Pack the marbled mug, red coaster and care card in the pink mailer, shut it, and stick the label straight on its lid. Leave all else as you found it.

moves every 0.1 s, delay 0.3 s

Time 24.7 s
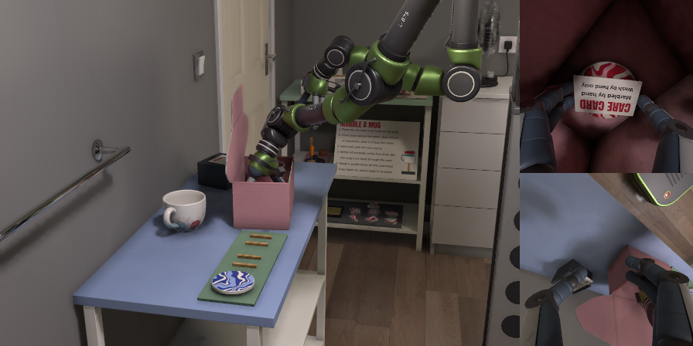C519 R532621723473595486545500411054t500464646i512535646m488535646e636584687 L500665671500600500417500445088t500553646i512448647m488447647e564571621

Lt500501500i500499500m500499500
Lt500503500i500498500m500497500
Lt500504500i500496500m500496500
Lt500506500i500494500m500494500
Lt500513500i500487500m500487500
Lt500513500i500487500m500487500
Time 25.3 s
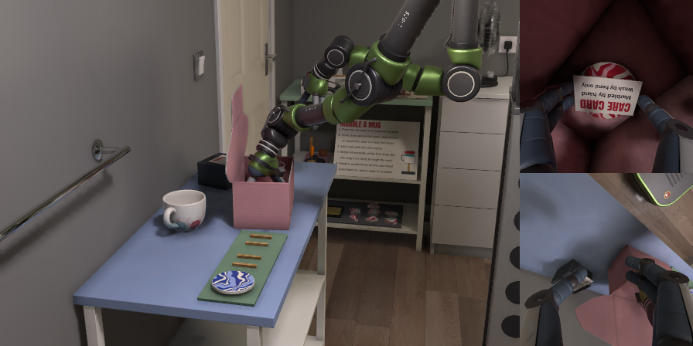C519 R532621723473595486545500411054t500464646i512535646m488535646e636584687 L500665671500600500417500445090t500554646i512447647m488446647e564571621

Lt500510499i500490499m500491499
hold
L501497499t500502500
L500488499i500499500
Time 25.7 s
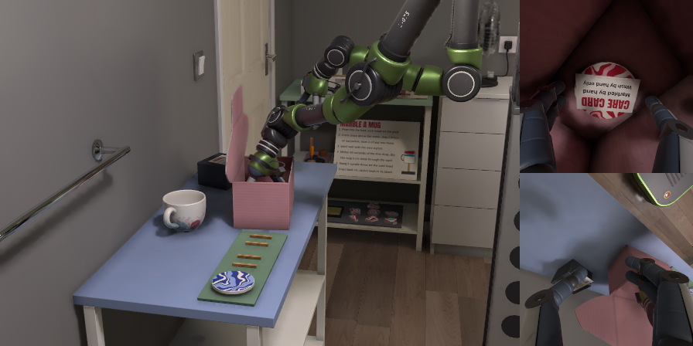C519 R532621723473595486545500411054t500464646i512535646m488535646e636584687 L500665671500600500417500445119t500568646i512433647m488432647e564571621

L500475499
L500458499
L501446499
L501439499
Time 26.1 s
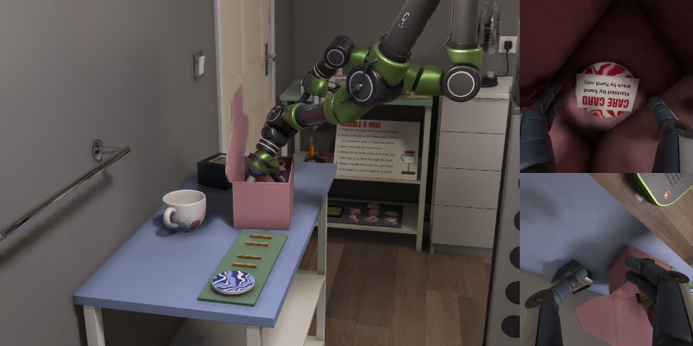C519 R532621723473595486545500411054t500464646i512535646m488535646e636584687 L500664671500600500417500445124t500571646i512430646m488430646e565572621

L502436499
L503435497
L506435494500499499500
L509435489501499499500
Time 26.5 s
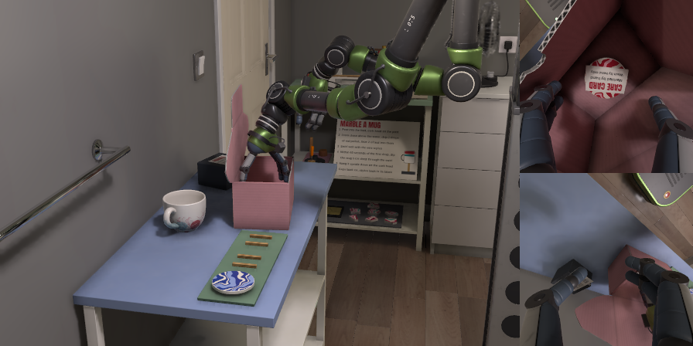C519 R532621723473595486545500411054t500464646i512535646m488535646e636584687 L499646671500600500417500445124t500571646i512430646m488430646e569575616

L511436484502499499500
L510437477503499499500
L507439470503500499500
L501445461504502498500
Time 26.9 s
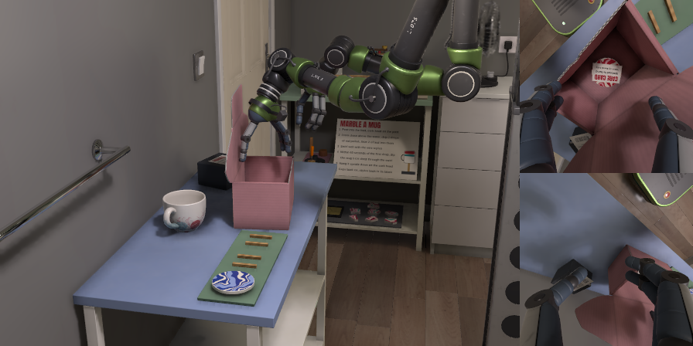C519 R532621723473595486545500411054t500464646i512535646m488535646e636584687 L501624669500600501417501444124t500571646i512430646m488430646e571577613

L493452456505505497500
L480462452506508496500
L467472452507511495500
L454482456507514496500
